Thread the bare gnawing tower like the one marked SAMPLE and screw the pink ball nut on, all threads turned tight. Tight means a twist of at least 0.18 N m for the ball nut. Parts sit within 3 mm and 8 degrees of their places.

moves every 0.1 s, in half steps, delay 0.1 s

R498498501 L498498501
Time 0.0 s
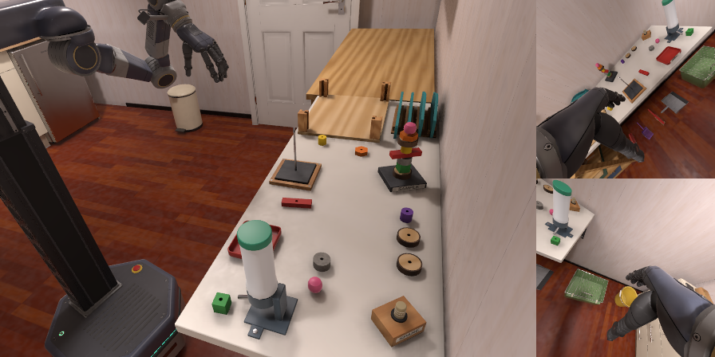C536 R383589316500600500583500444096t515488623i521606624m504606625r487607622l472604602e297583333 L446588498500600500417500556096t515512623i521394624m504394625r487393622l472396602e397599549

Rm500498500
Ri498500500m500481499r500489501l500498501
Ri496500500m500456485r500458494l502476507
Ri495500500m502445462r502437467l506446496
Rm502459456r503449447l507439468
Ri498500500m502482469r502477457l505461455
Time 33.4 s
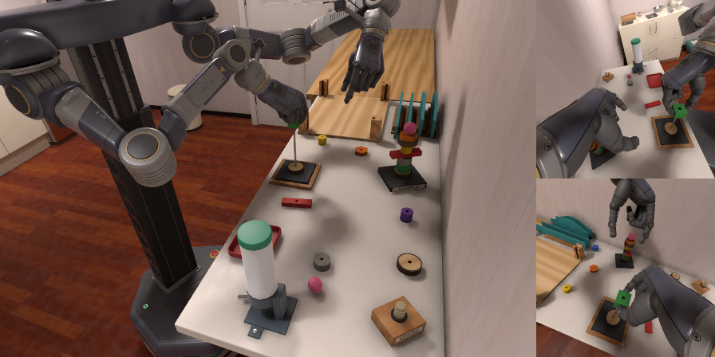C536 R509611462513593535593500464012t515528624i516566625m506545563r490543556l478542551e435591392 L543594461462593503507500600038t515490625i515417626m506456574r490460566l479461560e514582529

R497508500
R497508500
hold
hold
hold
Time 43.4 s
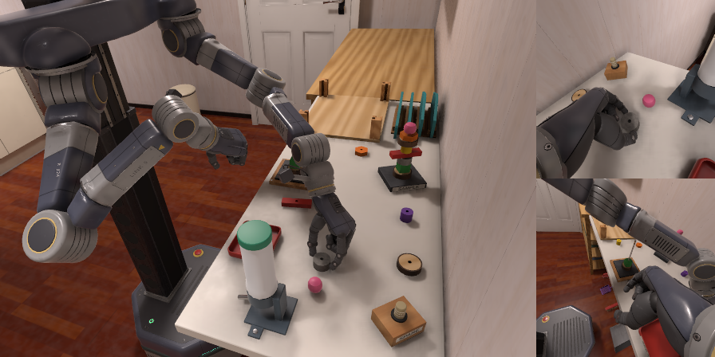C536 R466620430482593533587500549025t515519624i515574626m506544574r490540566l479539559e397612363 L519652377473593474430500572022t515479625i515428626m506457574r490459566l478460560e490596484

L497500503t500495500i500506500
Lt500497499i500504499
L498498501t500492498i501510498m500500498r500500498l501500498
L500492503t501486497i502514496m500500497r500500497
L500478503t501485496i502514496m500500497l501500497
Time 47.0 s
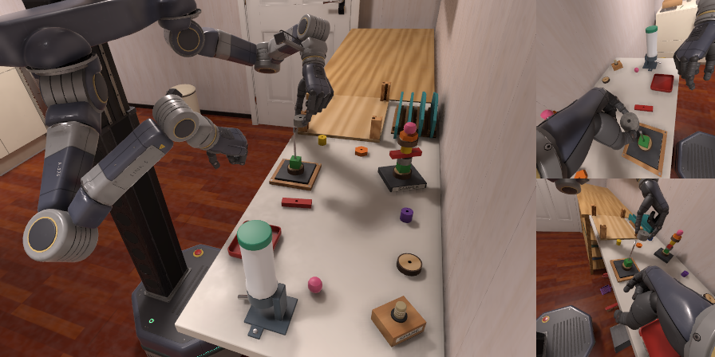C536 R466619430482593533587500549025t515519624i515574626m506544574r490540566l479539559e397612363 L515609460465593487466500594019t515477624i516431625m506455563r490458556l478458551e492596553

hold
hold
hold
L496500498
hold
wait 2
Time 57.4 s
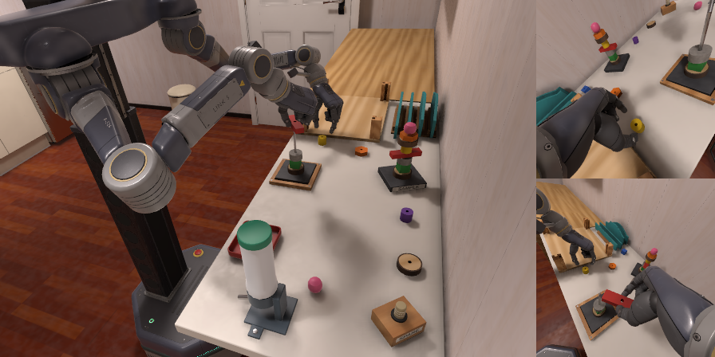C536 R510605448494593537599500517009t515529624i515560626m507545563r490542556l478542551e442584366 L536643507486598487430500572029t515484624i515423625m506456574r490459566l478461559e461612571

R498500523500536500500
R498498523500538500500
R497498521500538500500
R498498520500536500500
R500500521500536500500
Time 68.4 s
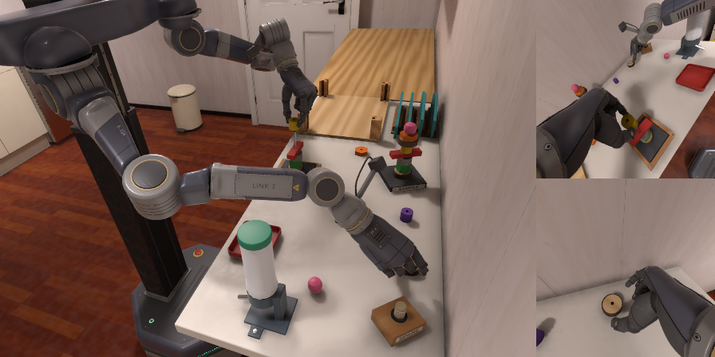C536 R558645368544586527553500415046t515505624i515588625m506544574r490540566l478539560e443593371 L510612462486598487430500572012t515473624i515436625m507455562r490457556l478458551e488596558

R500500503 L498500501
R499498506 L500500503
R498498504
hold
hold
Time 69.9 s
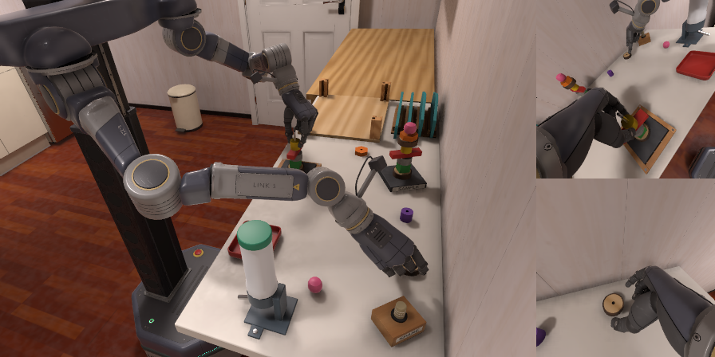C536 R558646369543586527553500415046t515505624i515588625m506544574r490540566l478539560e443593371 L510628463486598487430500572012t515473624i515436625m507455562r490457556l478458551e481605560

R513528510 L498494501t501500500i500501500
R515530511t500506500i500494500 L500482503t500502500i500499500
R512524511t500504500i500495500 L502468506t500502500i500497500
R508516509t500503500i500495500 L502460506t499503500i500496500
R504510505t500503500i500495500 L502462506t500506500i500492500m500501503r500501502l500501501
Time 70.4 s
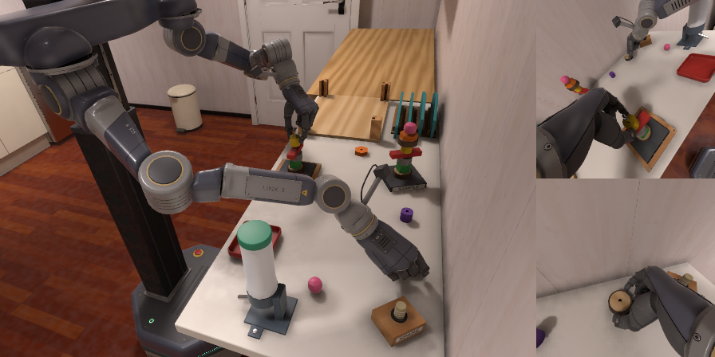C536 R562652371543586527553500415034t515513624i515580625m506544574r490540566l478539560e447595376 L511624463486598487430500572016t515476624i515434626m507455562r490457556l478458551e482604560

R501506502t500503500i500495500 L500478503t500503500i500494500m500501506r500502506l501503503
Rt500504500i500495500 Lr500501504l501502505
R498502501t500502500i500498500 L499498498m500500506r501503504l501501503
R498500501t501507499i501493499m500500498r500500499l500500498 Lm499500506r500501505l500500502
R497496503t501513498i501488498m500500497r500500497l501500497 Ll500500502
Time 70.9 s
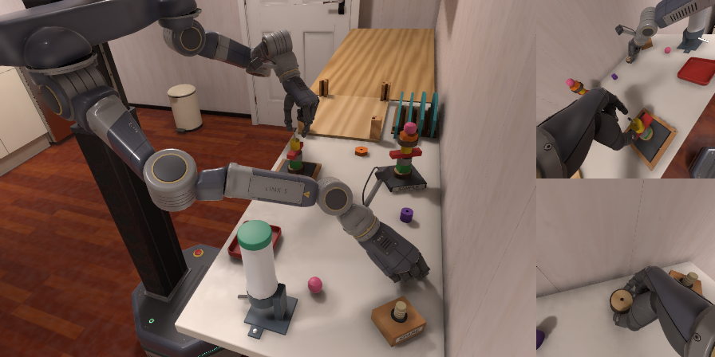C536 R563654371543586527553500415030t515515624i515576625m506544574r490540566l478539560e448595378 L511620464486598487430500572023t515479624i515427626m507456570r490460561l479461555e484601560

R496490501t501514498i501487498m500500497 Lm500500502r500499504
R497478500t500515498i501485498m500500497r500500497l501501497e502486493 Lm500500502l501500502
R497468500m500500497r500500497 Ll501500502
R497476500t501515498m500500497l500500498 Lm500500501
R497490503i502485497m500500497r500500497l500500498 Ll500500502
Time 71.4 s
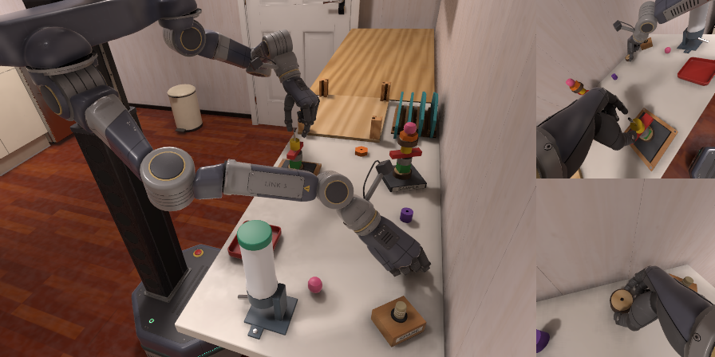C536 R563649371544586527553500415028t514516624i515575626m506544569r490540561l479540556e448593377 L511620464486598487430500572023t515479624i515427626m506456574r490460566l479461558e484601560

Ll500500501
R497498500m500500497r500501497l500501498
hold
Rm500500497l500501498
Rm500501498r499501498l500501498
R496498498
hold
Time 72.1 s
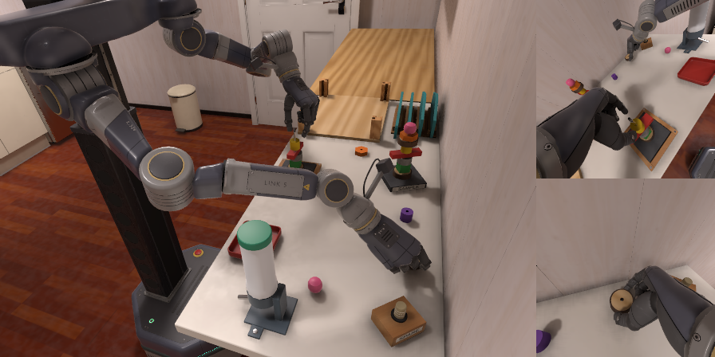C536 R563649371543586527553500415028t514516624i516575625m506544564r490541557l478541552e448593376 L511620464486598487430500572023t515479624i515427626m506456574r490460566l479461559e484601560

Rt502515498m500501499r500502499
hold
hold
R487490519500494500500 L511498509500494500500t500508500i500492500
R475480539500488500500 L528498518500488500500t500510500i500490500
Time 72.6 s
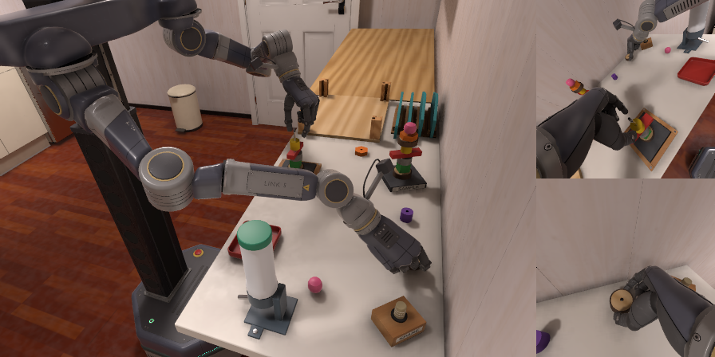C536 R563649371543586527553500415029t515516624i516575625m506545563r490543556l478542551e448593376 L511620464486598487430500572023t515479624i515427626m506456574r490460566l479461559e484601560

R463470559500480500500 L546496530500480500500i500492500e496492511
R453462575500474500500 L559496537499474498500e496490514
R449458582500472500500 L569496542499470498500
R448458585500470500500e470494473 L571498542500470500500
R450458586501470502500e476488478 L570498543502470499500
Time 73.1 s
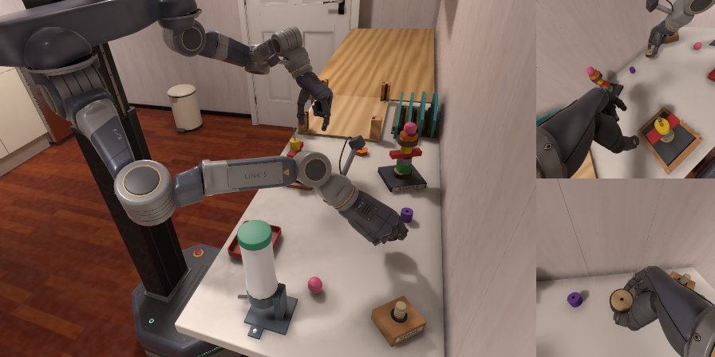C536 R553641388538586534568499427029t515516624i516575625m506545563r490543556l478542551e439595368 L525619472489598484418500557037t515489624i515418626m506456574r490460566l479461559e483600563

R450458586501470502500e483488483 L565500540502472499500
R450458586500470500500e487488485 L551500530500476500500
R448458585500470500500e490490488 L535498520500484500500
R448458585503470500500e496488493 L516498510
R450458584503472500500e503482495 L503498503
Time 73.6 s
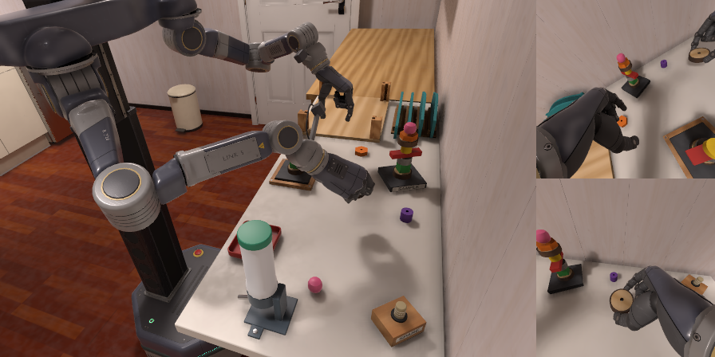C536 R539630411527586543585499448029t515516624i516575625m506545563r490543556l478542551e434592363 L541619481492598482407499536037t515489624i515418626m506456574r490460566l479461559e483598564

R451458585500472500500
R450458586500470500500
R451458585500470500500
R450460584501470502500e519478505
R450458586501470502500e525474508
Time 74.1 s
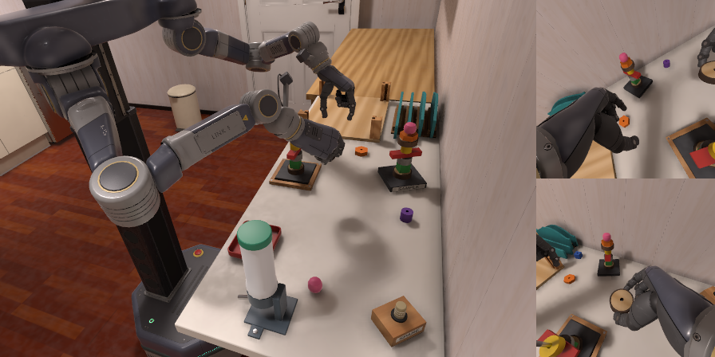C536 R525619435514586549596500473029t515516624i516575625m506545563r490543556l478542551e435588362 L542619481493598482407500536037t515489624i515418626m506456574r490460566l479461559e483598564

R450458586500472500500e529476513
R450458584500472500500e531480518
R453464578500474500500e531480518
R467492554500482500500
R482518528502490499500 L497498500500498500500
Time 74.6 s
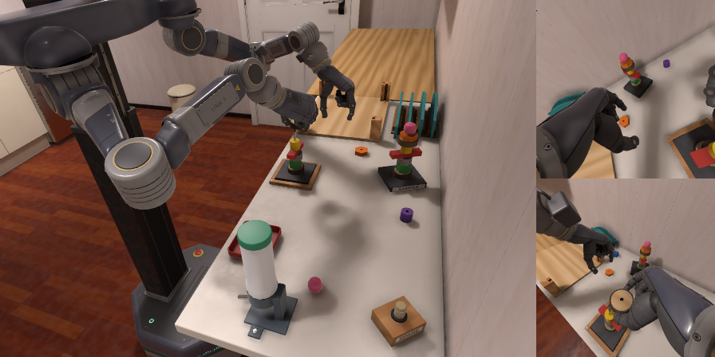C536 R511608457501586551600500499029t515516624i516575625m506545563r490543556l478542551e443581366 L542619481493598482407500536037t515489624i515418626m506456574r490460566l479461559e483598564

R492524509
R496518501501498502500
R499512498
R499510498
R497506500
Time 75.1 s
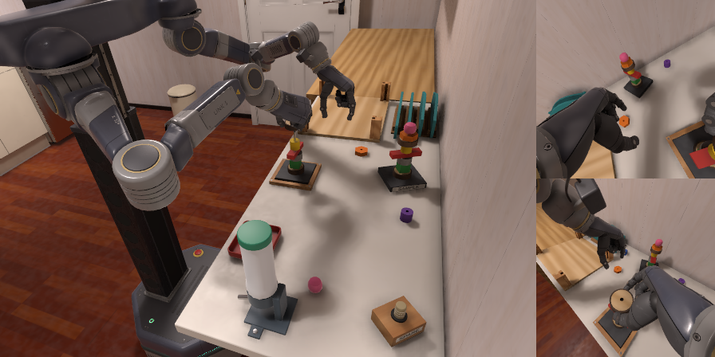C536 R509613461498586551600500504029t515516624i516575625m506545563r490543556l478542551e443584367 L542619481493598482406500535037t515489624i515418626m506456574r490460566l479461559e483598564

hold
hold
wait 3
L496498498
hold
hold
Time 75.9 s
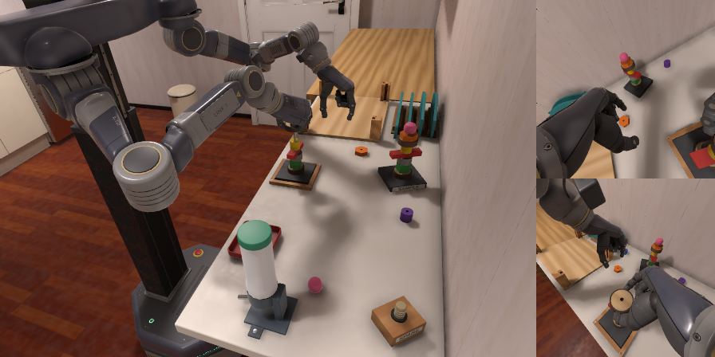C536 R509614461498586551600500504029t515516624i516575625m506545563r490543556l478542551e443585367 L541619481493598482406500535037t515489624i515418626m506456574r490460566l479461559e483598564

hold
R497510500
R497522500
R497534500t503515498i501486497
R497540500e493516501
R496536498e493514501
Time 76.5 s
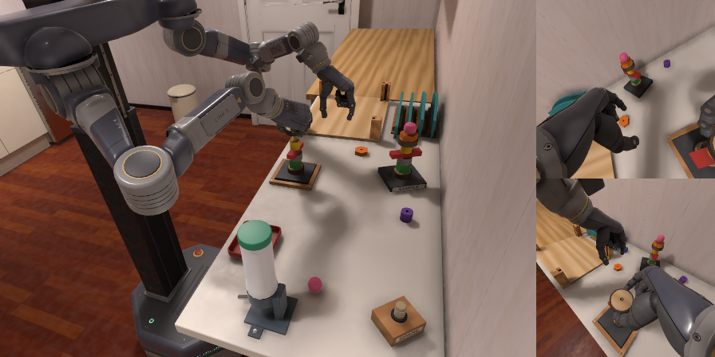C536 R509619461498586552600500504028t517516624i515574625m506545563r490543556l478542551e442588368 L541619481493598482406500535037t515489624i515418626m506456574r490460566l479461559e484598563

R496524498t499515498i501486498e496510501
R499508498t499513498i501491499e498506501
Rt499511498i501492499
Rt499504500i500496500
Rt499499501i499500501
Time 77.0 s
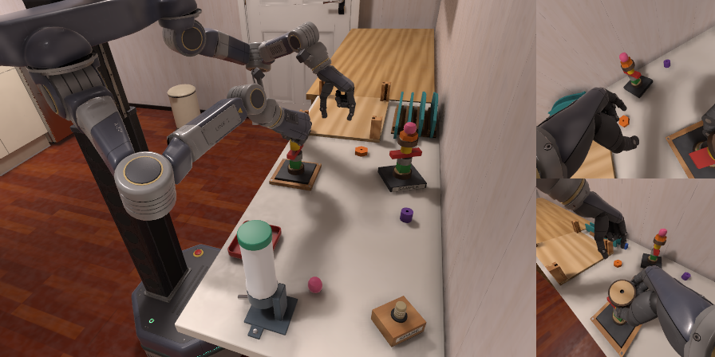C536 R509624461498586551600501504006t516532623i517560623m506545563r490543556l478542551e441590368 L541619481493598482406500535037t515489624i515418626m506456574r490460566l479461559e484598563

Rm500500501r500500501 L500500500502500499500
Rt500501499i500499499m500500501r500500501 L508512501506498498500
R497494497t501501499i501499499m500501500r500500499 L520526499513496494500
R498478486t501500499i501501499m500500499r500500499 L534542497522492492500
R500464472499502498500t501497500i501503500 L546554498528488490500
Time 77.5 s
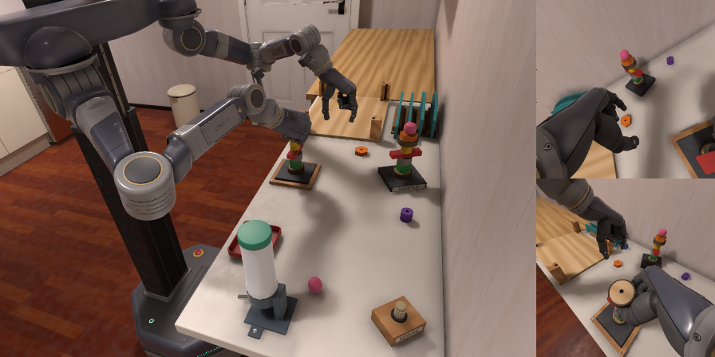C536 R509623461498586552600501504008t515530623i516561623m506545563r490543556l478542551e441590368 L544622482495599487406500534037t515489624i515418626m506456574r490460566l479461559e485598562

R499470443494510499500t500496500i500504500 L551560499532488489500
R496482417489518499500t500485501i499516502m500499505r500498504l500500503e466474466 L551560499532488489500e536486452
R496498402484522500500t500482501i499520502m500499506l500499503e459476464 L548558501529490491500e531488453
R498510398484524503500t500485501i499516501m500500506r500498507l501498506e457484468 L542552507523492494500e522496461
R499516396484526503500m500500506l500499504e461486475 L526536509512494495500
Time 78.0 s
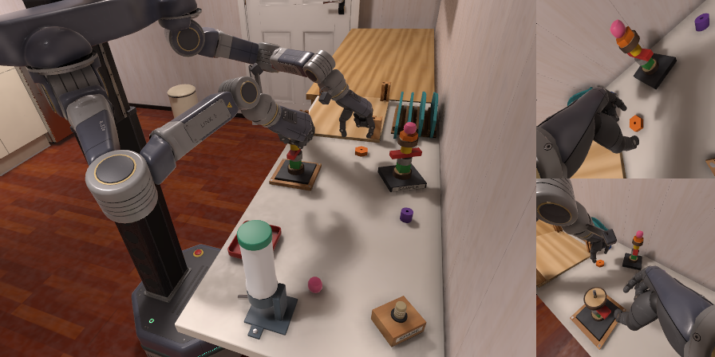C536 R510618444504589545600500492029t516517624i516577625m506544566r490541559l478541553e434584360 L558638483503599515403499524037t515489624i515418626m506456574r490460566l479461559e493595551

R499516396483526504500i499503500m500500505r500500504 L512518508503498497500
R498514398483526504500t500498500m500499505r500500502l500500502 L502506506
R498514398483528504500i500501500r500500502e472484485
R501516398482528507500r500500502
R502516397482526507500l501500501
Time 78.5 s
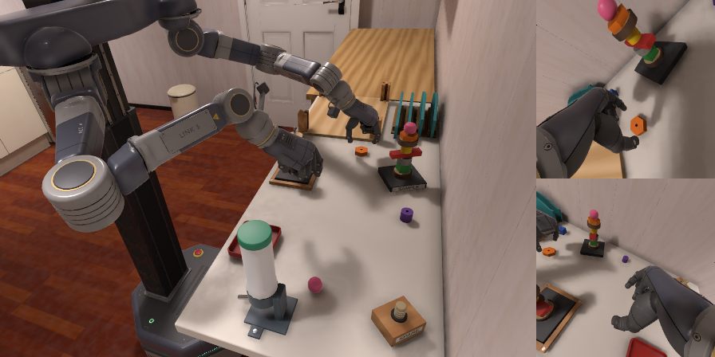C536 R510623415510595529595500467041t516508624i515585625m506544574r490541564l478540558e423581354 L562644485504598520402500521037t515489624i515418626m506456574r490460566l479461559e494596549

R502516397482526507500e481488490
R501514398485526507500e489480493
R501514398485526510500l500499501
R501514398485526510500
R502516399485526510500e502492499
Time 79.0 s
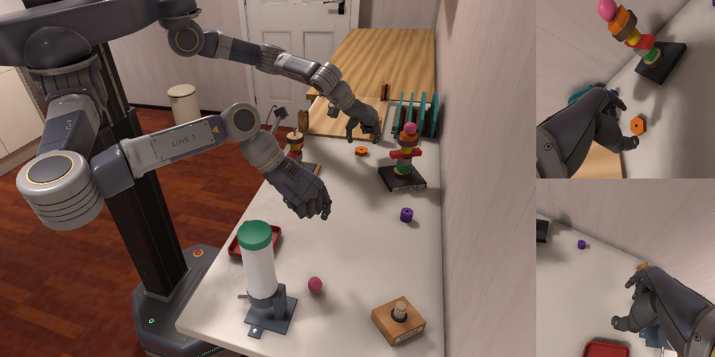C536 R511627385507599512583500445041t516508624i515585625m506543574r490541566l479539559e418577351 L562644484504598520402500521037t515489624i515418626m506456574r490460566l479461559e494596549

R502516402488526510500e508488501
R501512421489522509500e513490503
R502506446492514506500e510494502
R499502474
R496500493497502500500
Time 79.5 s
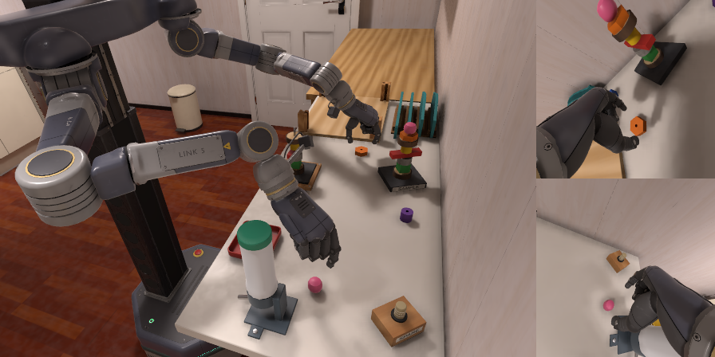C536 R512631362500600501570501429041t516508624i515585625m506544574r490541566l479539560e419575351 L562644484504598520402500521037t515489624i515418626m506456574r490460566l479461559e494596549

hold
hold
R500498503
hold
L498500501
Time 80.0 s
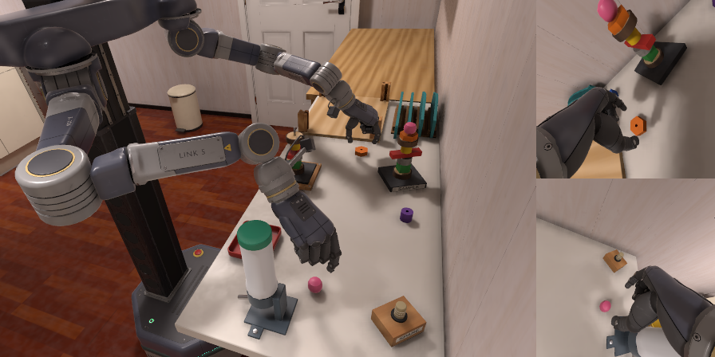C536 R512631361500600500570500428041t516508624i515585625m506544574r490541566l479539560e419575351 L562644484504598520402500521037t515489624i515418626m506456574r490460566l479461559e494596549

hold
hold
hold
L499516506t500494500i500504500
L502534509
L501536510i500505500
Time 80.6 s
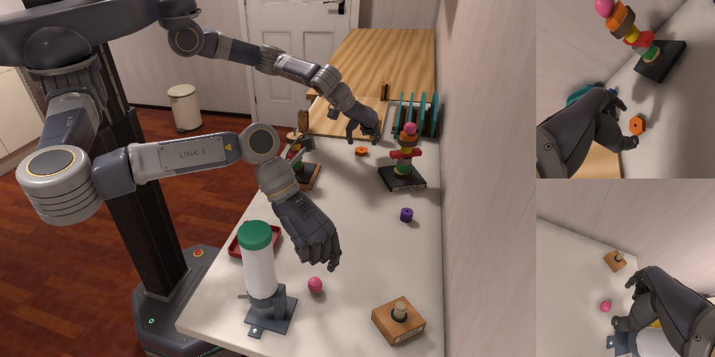C536 R512631361500600500570500428041t516508624i515585625m506544574r490541566l479539560e419575351 L563648485504598520402500521032t515485625i515420626m506456574r490460566l479461559e493598549

L499530508t500496500i500505500
L499522506t500496500i500506500
L498514504i500506500
L498506501t500496500i500506500
L498502501t500496500i500506500
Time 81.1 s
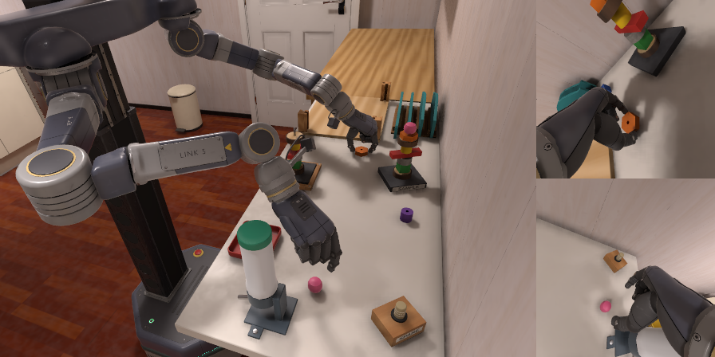C536 R512631361500600500570500428041t516508624i515585625m506544574r490541566l479539560e419575351 L563653487504598520402500521023t515480625i515428626m506456574r490460566l479461559e492600549

L498502501t500501500i500504500
Lt500495499i500506498r500500499
L497498503t501489498i501511497m500500497r500500497l500500498
L498490501t501483496i501514496l501500497
L498478501t501484497i502513497m500500497r500500497e508484501
